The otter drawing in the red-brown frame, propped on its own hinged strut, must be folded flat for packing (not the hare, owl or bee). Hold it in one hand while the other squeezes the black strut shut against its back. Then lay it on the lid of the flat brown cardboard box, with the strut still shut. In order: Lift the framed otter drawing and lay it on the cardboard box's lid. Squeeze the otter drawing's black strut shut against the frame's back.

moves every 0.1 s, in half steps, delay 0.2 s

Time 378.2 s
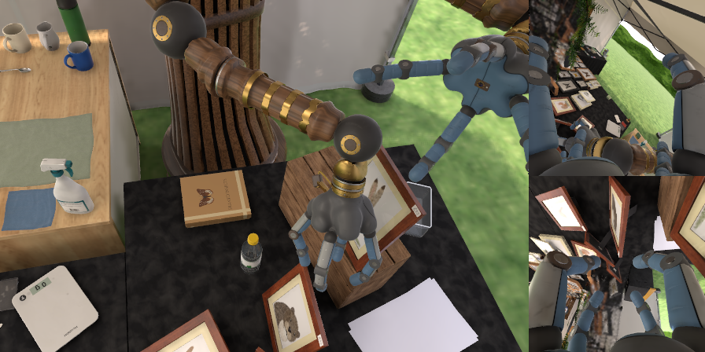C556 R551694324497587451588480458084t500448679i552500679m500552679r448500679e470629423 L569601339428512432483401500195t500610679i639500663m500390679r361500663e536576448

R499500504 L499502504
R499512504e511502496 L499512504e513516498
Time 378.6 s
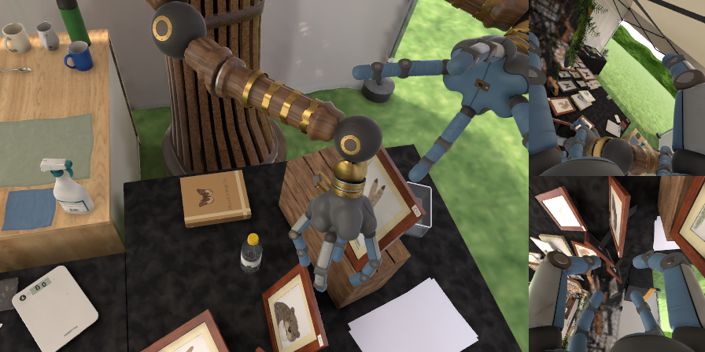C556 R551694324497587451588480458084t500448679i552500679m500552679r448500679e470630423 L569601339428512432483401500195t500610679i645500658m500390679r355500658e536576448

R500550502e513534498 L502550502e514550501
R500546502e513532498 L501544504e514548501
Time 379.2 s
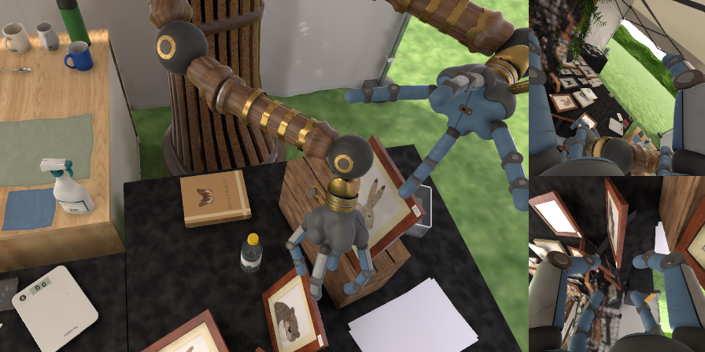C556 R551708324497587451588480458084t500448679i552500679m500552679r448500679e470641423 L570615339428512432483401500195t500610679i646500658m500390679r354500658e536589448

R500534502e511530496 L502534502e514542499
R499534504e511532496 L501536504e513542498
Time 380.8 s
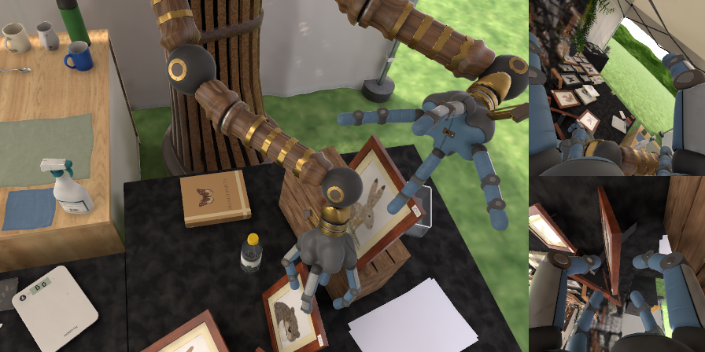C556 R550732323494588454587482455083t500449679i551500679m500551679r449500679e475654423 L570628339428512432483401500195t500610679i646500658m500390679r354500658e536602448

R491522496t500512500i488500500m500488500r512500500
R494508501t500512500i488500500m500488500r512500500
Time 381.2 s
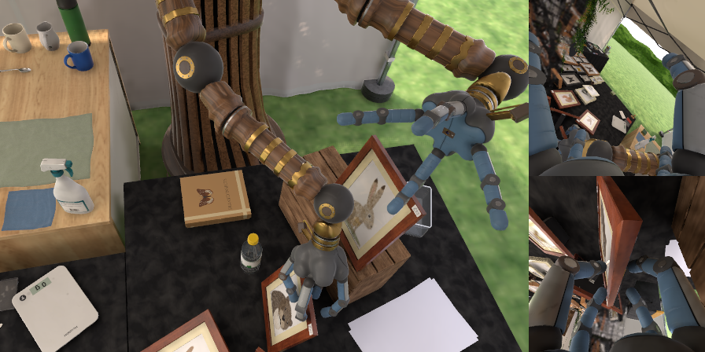C556 R548741320494588454587482454055t500463679i538500679m500538679r461500679e478653423 L569628339428512432483401500195t500610679i646500658m500390679r354500658e536602448

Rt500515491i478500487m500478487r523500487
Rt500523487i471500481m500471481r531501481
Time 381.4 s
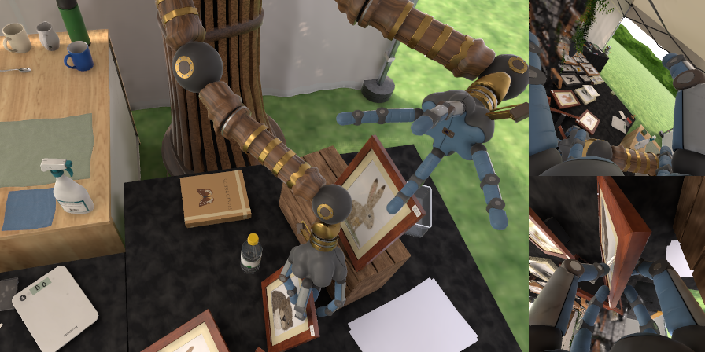C556 R547741320494588454587482454044t500468679i532500679m500532679r466500679e478653423 L569628339428512432483401500195t500610679i646500658m500390679r354500658e536602448

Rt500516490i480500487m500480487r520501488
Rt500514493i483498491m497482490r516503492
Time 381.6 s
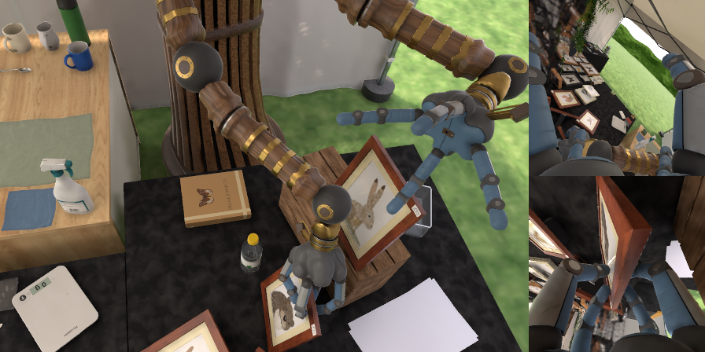C556 R547741320494588454587482455029t500473675i522500673m500522673r476499674e478653423 L569628339428512432483401500195t500610679i646500658m500390679r354500658e536602448

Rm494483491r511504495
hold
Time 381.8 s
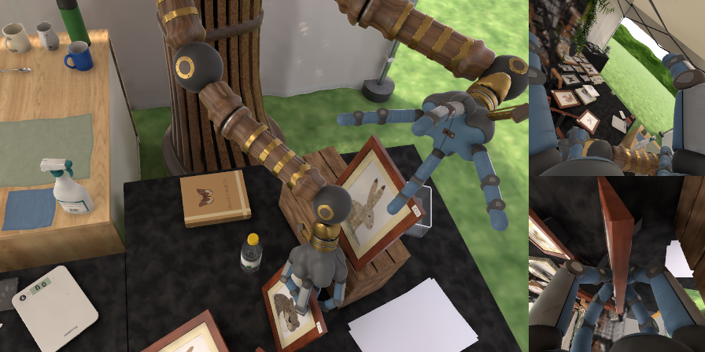C556 R548741320494588454587482455019t500478673i516502669m504517669r484497669e478653423 L569628339428512432483401500195t500610679i646500658m500390679r354500658e536602448

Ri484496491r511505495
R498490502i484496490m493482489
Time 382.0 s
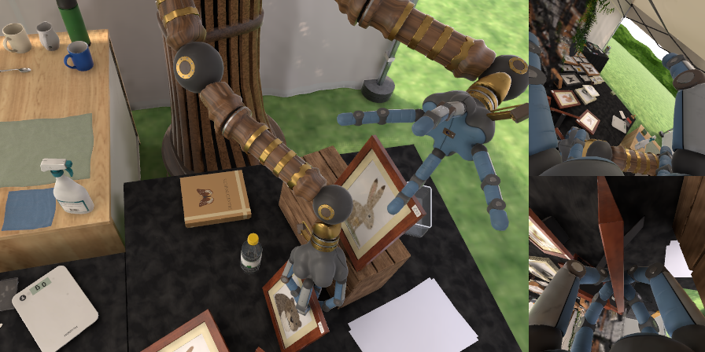C556 R548741320494588453587482455019t500479674i516502670m504517670r484497670e478653423 L570628339428512432483401500195t500610679i646500658m500390679r354500658e536602448

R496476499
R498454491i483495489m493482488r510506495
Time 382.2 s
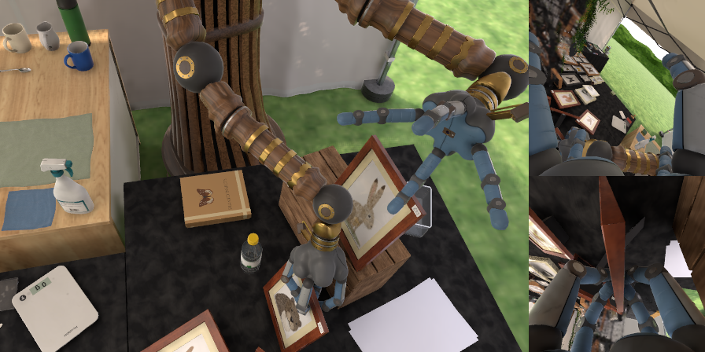C556 R548741320494588453587482455019t500479674i516502670m504517671r484497671e478653423 L570628339428512432483401500195t500610679i646500658m500390679r354500658e536602448

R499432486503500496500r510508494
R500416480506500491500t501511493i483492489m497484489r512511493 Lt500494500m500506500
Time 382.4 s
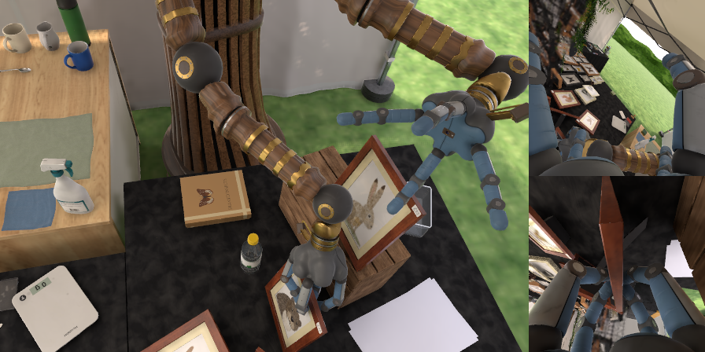C556 R547740320494588454587482455018t500478674i515502670m502516670r484496672e477653423 L569628339428512432483401500195t500610679i646500658m500390679r354500658e536602448

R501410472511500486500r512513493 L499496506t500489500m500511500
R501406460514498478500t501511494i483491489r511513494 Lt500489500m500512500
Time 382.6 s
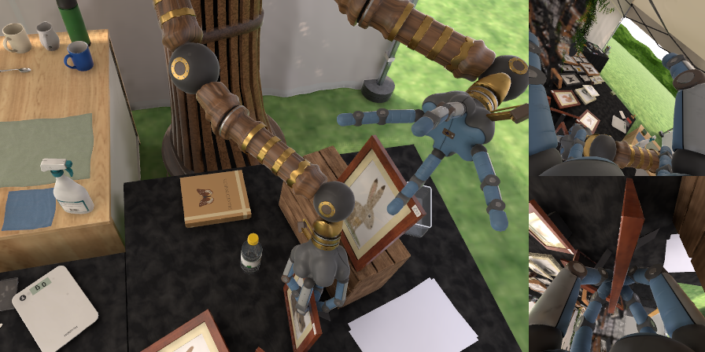C556 R547733317495589454587481455015t500480673i515503670m500515670r483494672e475652422 L569628339428512432483401500195t500610679i646500658m500390679r354500658e536602448

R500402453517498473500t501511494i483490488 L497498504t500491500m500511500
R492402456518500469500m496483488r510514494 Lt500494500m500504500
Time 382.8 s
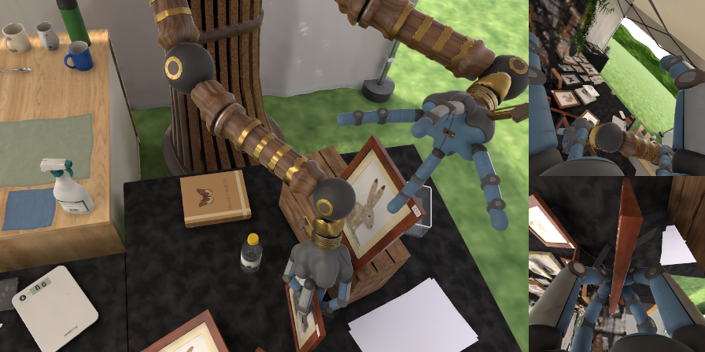C556 R548724314500590457586478454015t500480673i515503670m501515670r483494672e473650419 L569628339428512432483401500187t500603679i646500658m500397679r354500658e536602448

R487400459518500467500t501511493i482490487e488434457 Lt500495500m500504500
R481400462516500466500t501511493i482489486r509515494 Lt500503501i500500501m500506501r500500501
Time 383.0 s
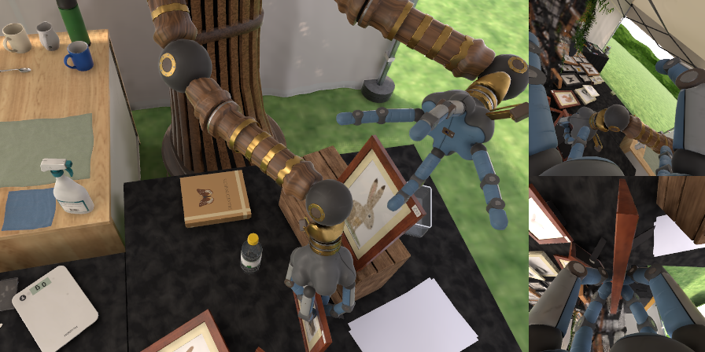C556 R548714309510592463584472453015t500480674i515503671m501515670r483495672e472644415 L569628339428512432483401500173t500596679i646500658m500404679r354500658e536602448

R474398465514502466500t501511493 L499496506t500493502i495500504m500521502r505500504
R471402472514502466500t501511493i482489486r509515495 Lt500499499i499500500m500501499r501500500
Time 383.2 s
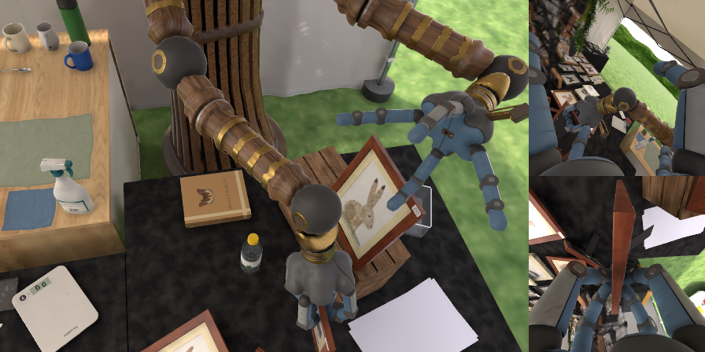C556 R547704304521593470580466451015t500480674i515502671m502515670r483495672e469639411 L569628339428512432483401500167t500593679i646500658m500406679r354500658e535602448

R466404475514502466500 L499498506t500493500m500506500
R466406477513502464500t501511493i481488485m494482487r508516495 Lt500502498i505500496m500490498r495500496
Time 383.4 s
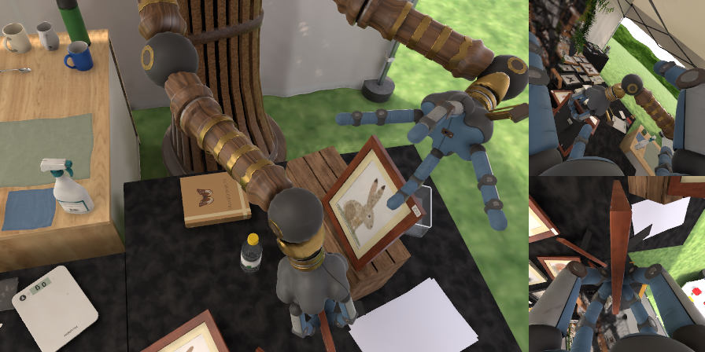C556 R545693300533591474575458448015t500480674i516502671m502515670r484496672e466635407 L569628339428512432483401500160t500593680i645500659m500414680r355500659e535602448

R462412483513502464500t501511493r507516496 L499498504
R461418489510504465500
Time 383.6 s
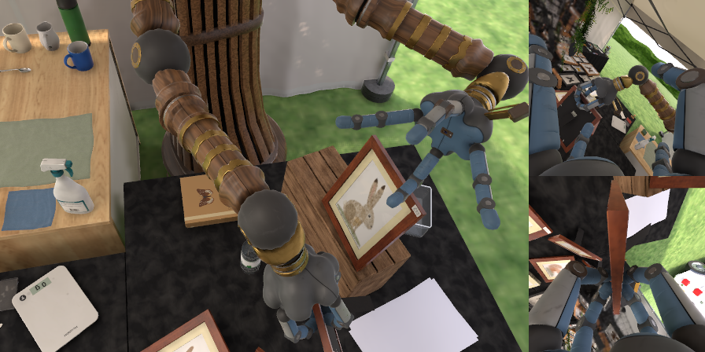C556 R542683297544587479569452445016t500480674i516502671m503515670r484496672e462632405 L569628339428512432483401500155t500590680i640500663m500415680r360500663e535602448

R458420494510504465500t501511493i480488484r506517496 Li504500496r496500496
R459426501509504463500t501511493i480487484m492482486 L499498506m500499500
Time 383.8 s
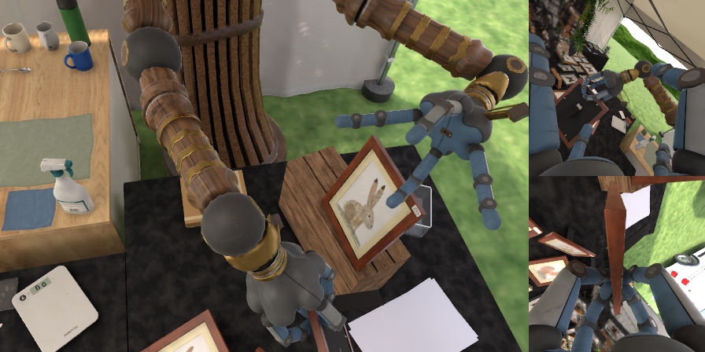C556 R538673294555581482561446442016t500480674i516501671m503515670r484496672e458630403 L568628339428512432483401500160t500591679i642500661m500411679r358500661e535602448

R461430503507502463500t501511493
R462436507507502463500t501511493i479487483 Li504500496r496500496
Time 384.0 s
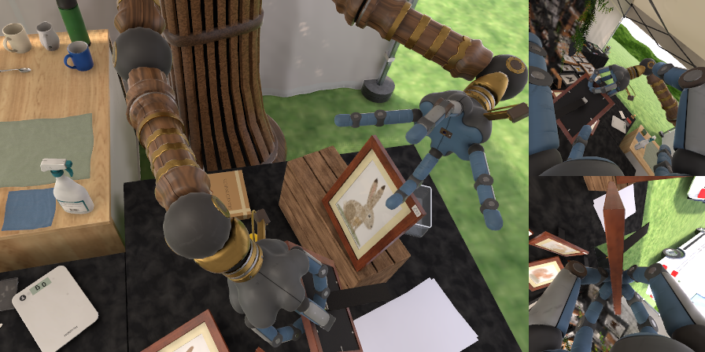C556 R534665293565574484553441439016t500480674i516501671m503515670r484496672e454630403 L568628339428512432483401500163t500591678i644500660m500409678r356500660e535602448

R463440512507502461500t501511494 Li503500497r497500497
R466448518507502461500t501511494i479487483m491482486e474522509 L501498506
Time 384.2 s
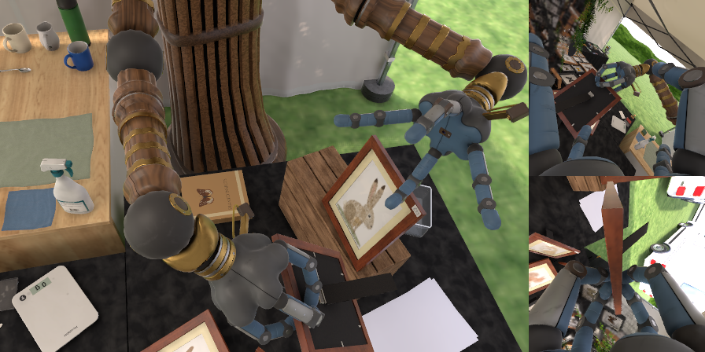C556 R530657293574565485544435437016t500479674i516501671m503515670r484496672e450633403 L568628339428512432483401500163t500591678i643500661m500409679r357500661e535602448

R467456522505502462500t502511494
R469460527505502462500t502511493i479486482m490482486 L499496504i503500497r497500497
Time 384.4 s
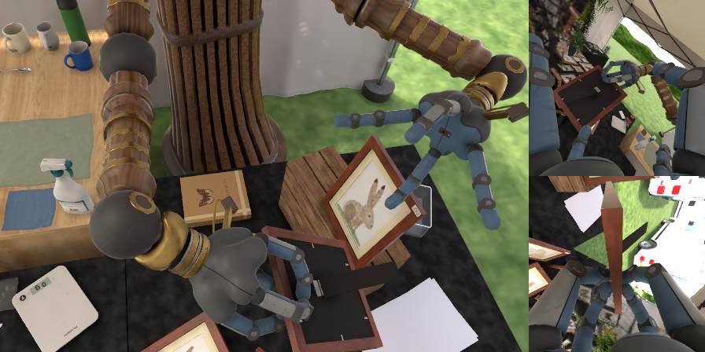C556 R526650294583554485534432435016t500479674i516501671m504515670r484496672e447636405 L568628339428512432483401500163t500591678i642500661m500408679r358500661e535602448

R472464531505500460500t502511494i478486482 L499496504
R477472534503500460500t502510494m490481486r506516497 Li503500497r497500497
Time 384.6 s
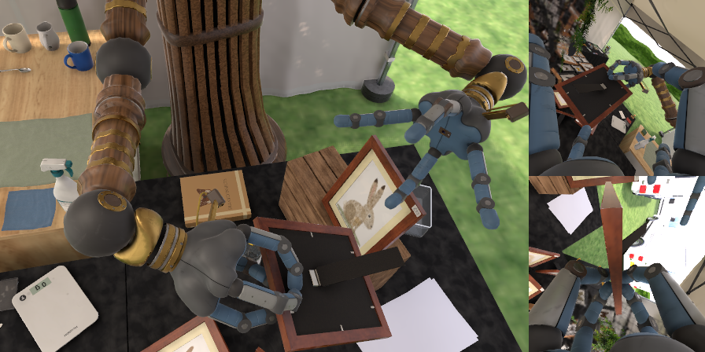C556 R523645295589543485524429434016t500479674i516501671m504515670r484496672e444641407 L568628339428512432483401500163t500591678i642500662m500408679r358500662e535602448

R481478539501500460500t502510495 L499498506i503500497r497500497
R486484542501498462500t502510494i478487482 L499498506500502500500i503500497r497500497
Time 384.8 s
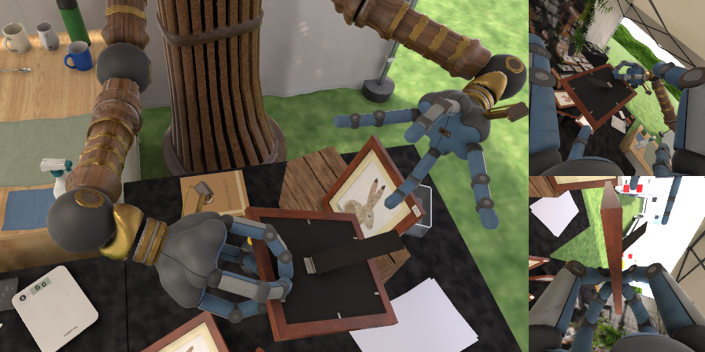C556 R519641298594531485513427433016t500479674i516500671m504515670r483496672e443646410 L568628339428512432483401500163t500591678i641500662m500408679r359500662e534602448

R488488545501498462500t502510494m489481485r507516496 Li503500497r497500497
R492494543500498465500t502510494 Li503500497r497500497
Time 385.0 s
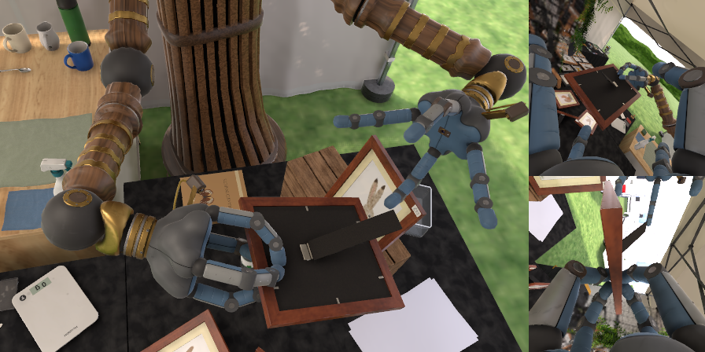C556 R517639302597517485502426432016t500479674i516500671m504515670r483496672e443653415 L567628339428512432483401500163t500591678i640500663m500408679r360500663e534602448

R495498538501498472500t502510494
R497498526501498482500t502510495m488481485 Li505500496r495500496
